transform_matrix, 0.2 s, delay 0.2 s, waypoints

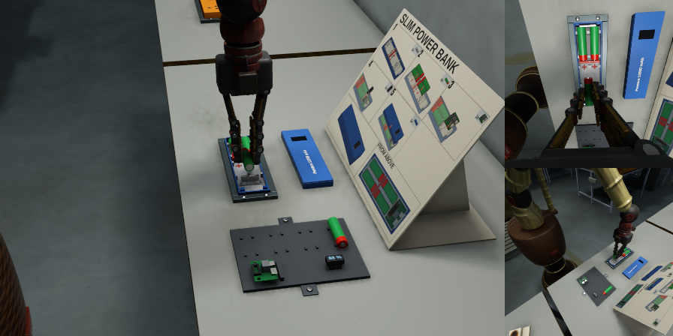R 594 257 64, 0 -8 -100, 99 -11 1, 17. Camera 328 -716 683, 23 81 -55, 96 -27 0
matrix: 0.113 0.994 0.004 0.594 0.990 -0.112 -0.081 0.257 -0.080 0.013 -0.997 0.064; gripper: 0.017

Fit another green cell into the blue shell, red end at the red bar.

matrix: 0.113 0.994 0.005 0.590 0.991 -0.113 -0.073 0.279 -0.072 0.014 -0.997 0.055; gripper: 0.009
